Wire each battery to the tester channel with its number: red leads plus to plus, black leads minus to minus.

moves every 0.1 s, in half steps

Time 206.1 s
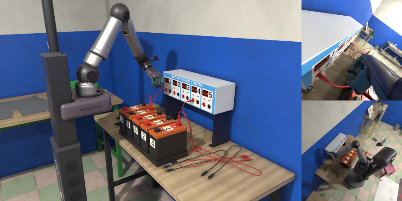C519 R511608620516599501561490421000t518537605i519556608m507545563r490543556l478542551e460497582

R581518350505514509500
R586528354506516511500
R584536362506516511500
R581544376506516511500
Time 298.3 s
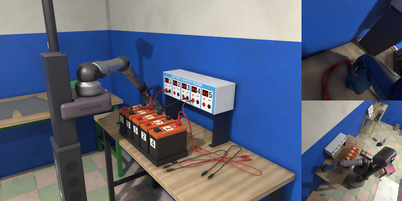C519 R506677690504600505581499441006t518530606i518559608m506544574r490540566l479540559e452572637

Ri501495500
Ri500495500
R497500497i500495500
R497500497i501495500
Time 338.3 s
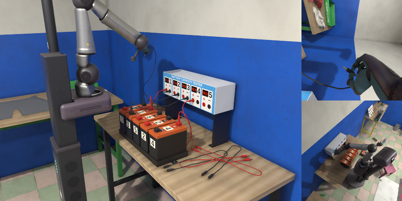C519 R494553641554544572431474568000t519536605i519555607m506545563r490543556l478542550e423482556

R489514460510464482500
R492510473507474488500
hold
R497502492
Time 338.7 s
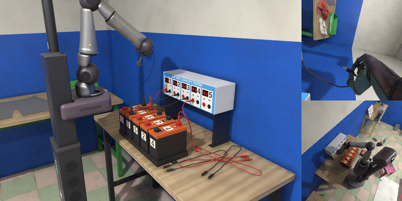C519 R492555636545537581420477555000t519536605i519555607m506545563r490543556l478542550e430483556

hold
hold
R499500497501500498500
hold
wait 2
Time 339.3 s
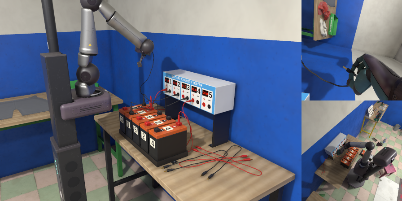C519 R492555636544536582418478553000t519536605i519555607m506545563r490543556l478542550e431483556

B500499500
B500493500
B500481500
B500468500
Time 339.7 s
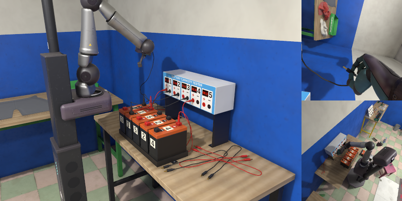C519 R493555634544536582418478553000t519536605i519555607m506545563r490543556l478542550e433483553

B500456500
B500447501
B500440501
B500436501
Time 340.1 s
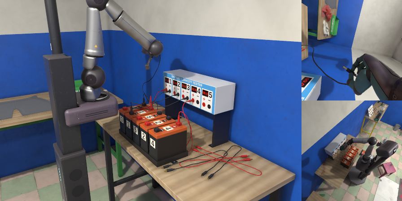C519 R503555618544536582418478553000t519536605i519555607m506545563r490543556l478542550e444483535

B500434500
B500435500
B500439500
B500445501
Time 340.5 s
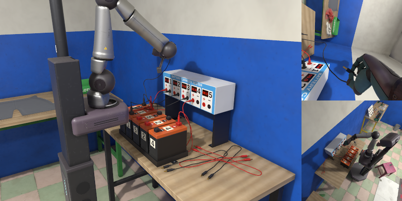C519 R520555591544536582418478553000t519536605i519555607m506545563r490543556l478542550e458483512

B500452501
B500462500
B500474500
B500487500
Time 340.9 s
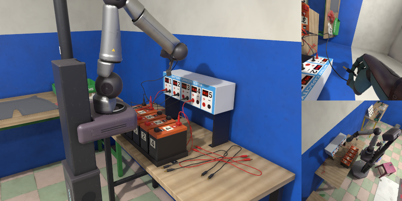C519 R528555577543536583418477553000t519536605i519555607m506545563r490543556l478542550e467483498

hold
hold
hold
hold
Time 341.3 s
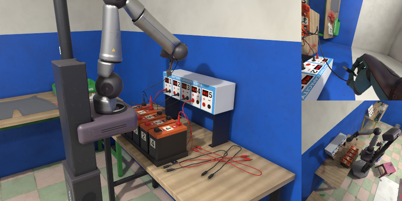C519 R528555577543536583418478553000t519536605i519555607m506545563r490543556l478542550e468483497

hold
hold
hold
hold
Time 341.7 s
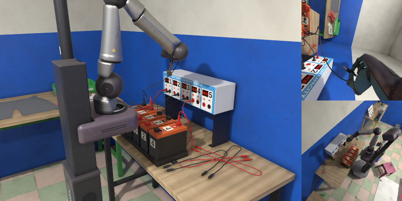C519 R529555577544536582418478553000t519536605i519555607m506545563r490543556l478542550e468483497

hold
hold
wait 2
R502512490501498498500
R505528483500496496500
